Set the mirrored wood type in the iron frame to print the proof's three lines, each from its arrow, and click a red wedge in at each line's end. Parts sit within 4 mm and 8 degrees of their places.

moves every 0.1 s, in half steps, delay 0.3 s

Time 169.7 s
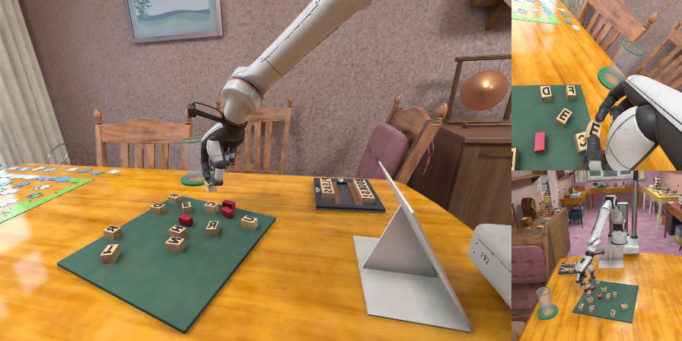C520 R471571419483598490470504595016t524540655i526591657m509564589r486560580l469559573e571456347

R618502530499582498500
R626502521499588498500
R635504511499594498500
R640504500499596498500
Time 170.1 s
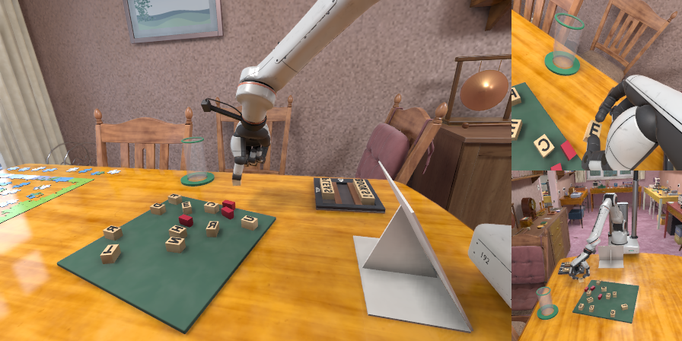C520 R493571427478598499526507596016t524540655i526591657m509564589r486560580l469559573e576452346

R640506490499598498500
R639506485498598500500
R636510480498596500500
R631516477497592497500
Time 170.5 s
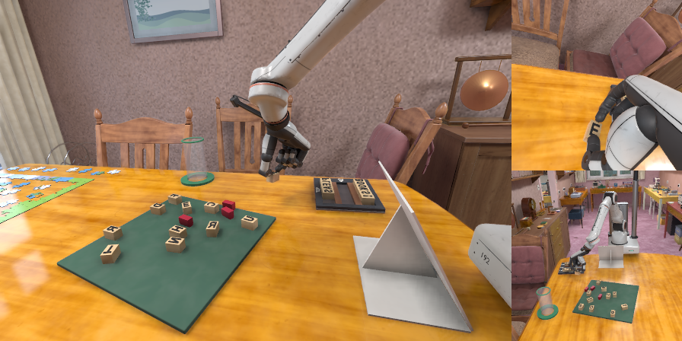C520 R523572428480597513583509556016t524540655i526591657m509564589r486560580l469559573e579450346

R612526477497580497500
R587536481499562498500
R557546487499540498500
R529546492499520498500
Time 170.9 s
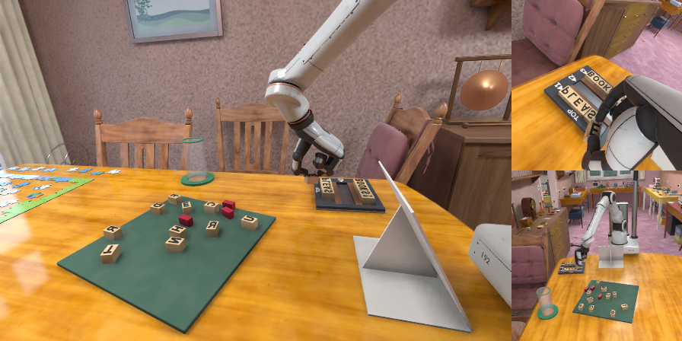C520 R546575425489597521599511503016t524540655i526591657m509564589r486560580l469559573e583450350

R511538496
R502524499498502500500
R502510499
hold
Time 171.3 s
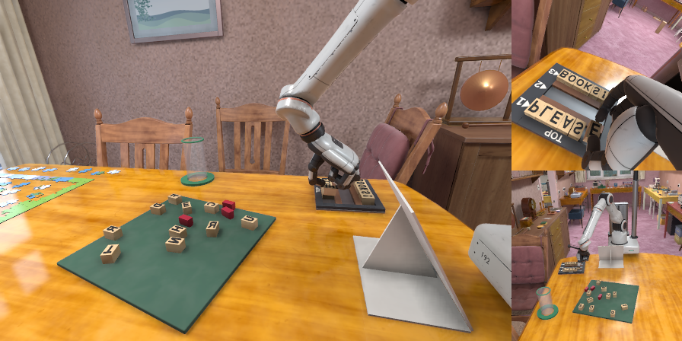C520 R554584424494597523598510483016t524540655i526591657m509564589r486560580l469559573e581453355

hold
R500498498
hold
hold
hold
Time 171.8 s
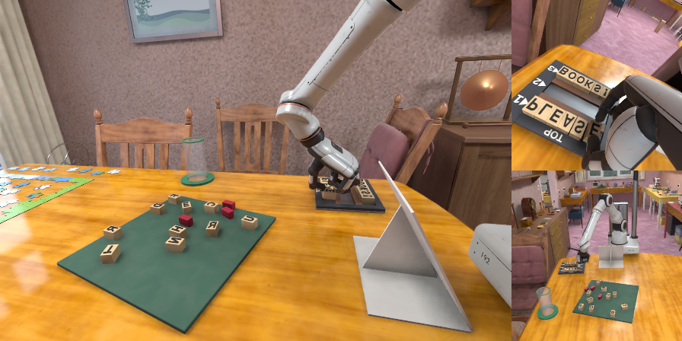C520 R554586424494597522598510483016t524540655i526591657m509564589r486560580l469559573e580454355

R501498496
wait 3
R500502500500504500500
R500506502500508500500t503516494i501485493
R500508502500508500500
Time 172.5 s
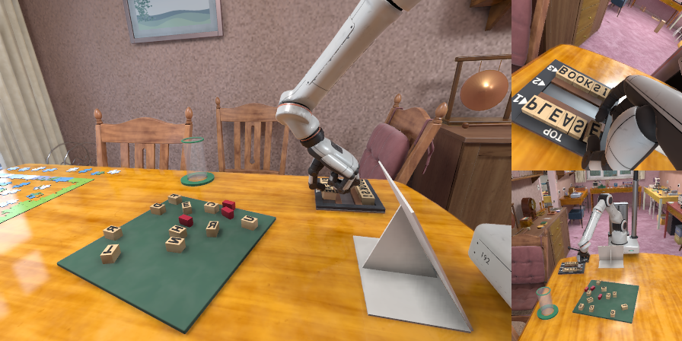C520 R554586423494597522598510483016t524540655i526591657m509564589r486560580l469559573e580454355

R504506501500506500500
hold
R502502500499500496500
R500506500498500491500t500516494i502486494
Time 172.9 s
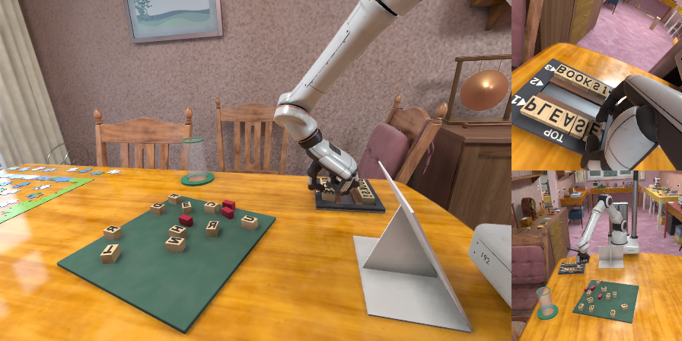C520 R554587424495597522597510477016t526540655i524590657m509564589r486560580l469559573e579456357

R500510500498500489500
R498510501500500490500
R498508501500500492500t501515494
R500504500
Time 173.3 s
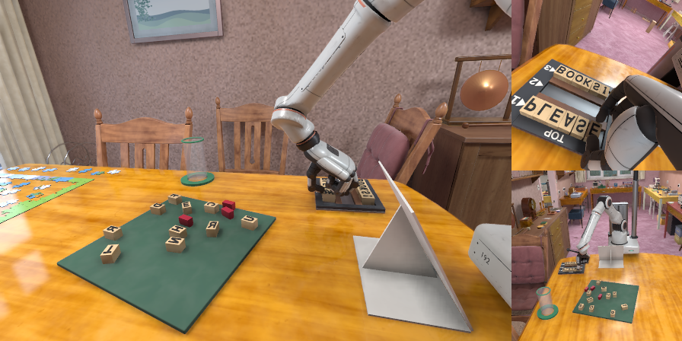C520 R554588424500598521597505477016t525540655i524591657m509564589r486560580l469559573e577458359

hold
hold
R502498499
hold
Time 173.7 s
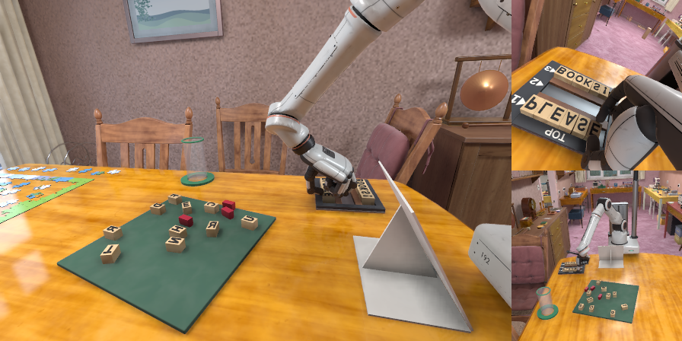C520 R554589425504598521597501477016t525540655i524591657m509564589r486560580l469559573e575461360

hold
hold
R502500500t501512496i502490496
R502502500t500504499i501496499
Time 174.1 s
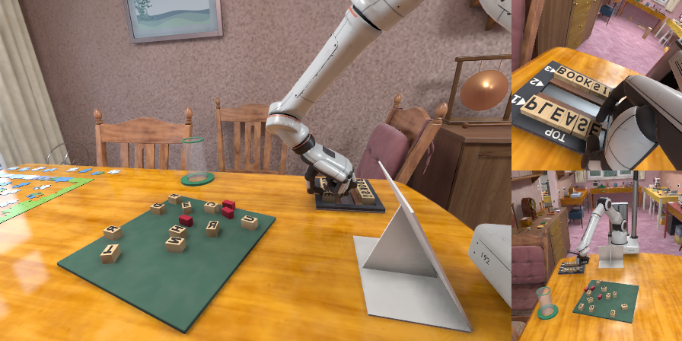C520 R554589425504598521597501477016t525540655i524591657m509564589r486560580l469559573e575461359

Rt500499500i500501500
Rt500498500
Rt500497500i499503500
R500496498t500497500
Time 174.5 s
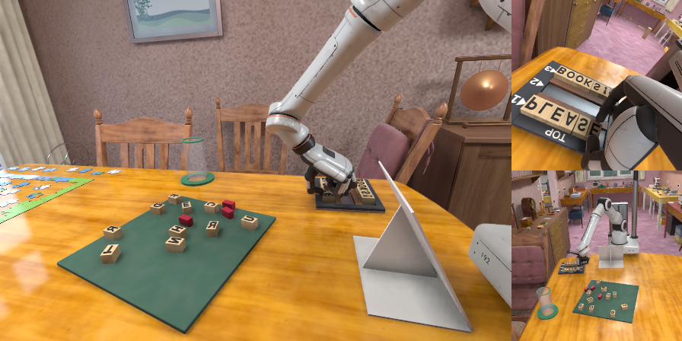C520 R554589425504598521597501477016t525540655i525591657m509564589r486560580l469559573e575461360

R500484498t499495500i499507500m500499502r500499502l500499502
R499474498500498502500t499497500i499505500m500499508r500496504l500500504
R488460499500490502500t499499499m500497510r500498508l501497507
R473452502498480500500m500499510r500499506l501499504
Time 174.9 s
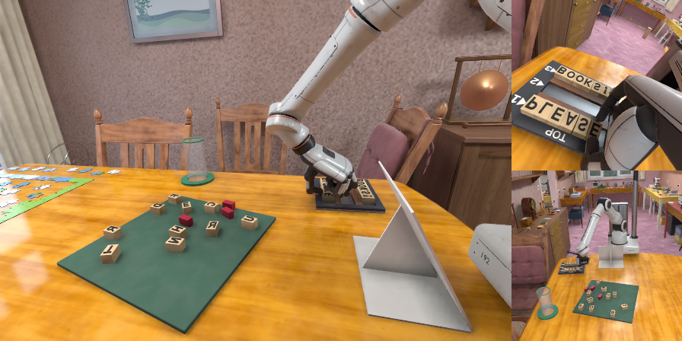C520 R554588425504598521597501477022t525536655i524595657m509563590r486560580l469559573e575460359

R446456504498460500500m500500508r500500504l501497505
R419466506498442500500i500500499r500500503l501498504
R394476506496424499500r500500503l501498504
R381484507496416499500m500500501r500500503l501500503
